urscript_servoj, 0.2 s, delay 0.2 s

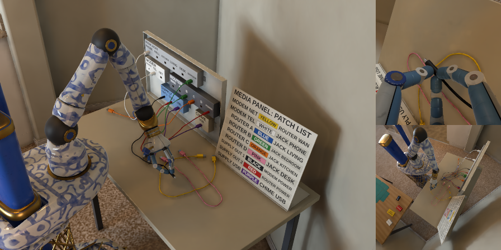R joints 4 35 -14 134 -75 32 -22, 334 -251 886, -13 -61 -78, 18 76 -63, 6, tips 0 -17 146, 9 0 143, -6 -1 142. Torso joints 571. Base. Camera -570 -1078 2030, 62 50 -60, 63 -78 0
servoj([0.0771, 0.6097, -0.2511, 2.3343, -1.3043, 0.5560, -0.3797])
rq_move(245)
set_thumb([0.000, -0.017, 0.146])
set_index([0.009, 0.000, 0.143])
set_middle([-0.006, -0.001, 0.142])
set_torso([0.571])
set_base([0.000, 0.000, 0.0000])

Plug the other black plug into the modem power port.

servoj([0.0299, 0.4058, -0.0286, 2.3405, -0.9034, 0.7007, -0.6442])
set_index([-0.005, -0.002, 0.134])
set_middle([0.008, -0.004, 0.132])
set_base([0.000, 0.000, -0.0003])
